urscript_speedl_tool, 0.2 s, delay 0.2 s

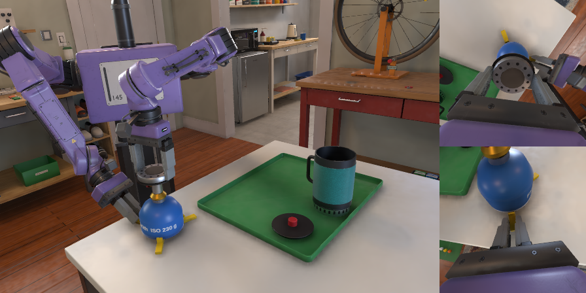R -253 485 740, 66 67 -35, -47 0 -88, 15. L -177 333 698, 0 100 0, -87 0 50, 82. Camera 506, -2 37 93, 100 6 0

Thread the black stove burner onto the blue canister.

speedl(in_tool([0.000, 0.000, 0.000, 0.00, 0.00, 0.00]), a=5) # right
rq_move(221) # right
speedl(in_tool([-0.003, -0.001, 0.001, 0.00, 0.00, 1.93]), a=5) # left
rq_move(48) # left
